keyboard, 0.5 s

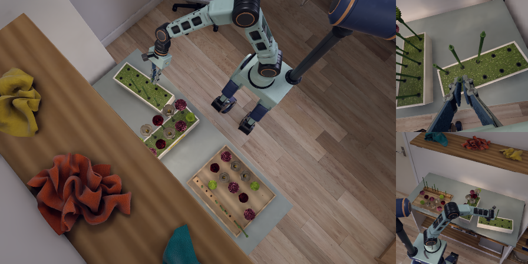R -232 1069 475, -33 87 -37, -75 0 67, 7. Base. Camera 1260, 0 98 18, 100 0 0

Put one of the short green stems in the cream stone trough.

> a8 f26 w3 e4 x7
